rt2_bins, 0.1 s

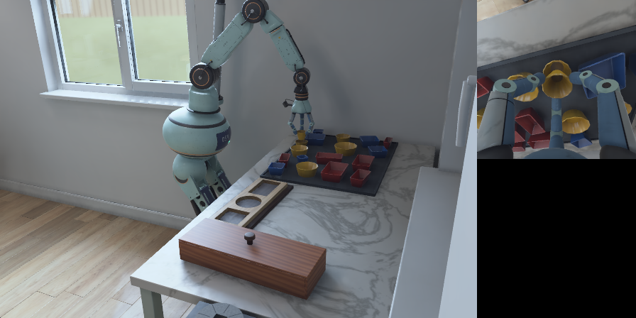R 424 78 93, 0 -1 -100, 71 70 0, 44, tips 0 -28 146, 27 16 146, -26 16 146. Base. Camera 994 -1750 700, -41 84 -36, 90 43 -4

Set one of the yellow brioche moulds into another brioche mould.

0 128 128 121 127 127 127 203 128 128 128 128 128 128 128 128 128 128 128 128
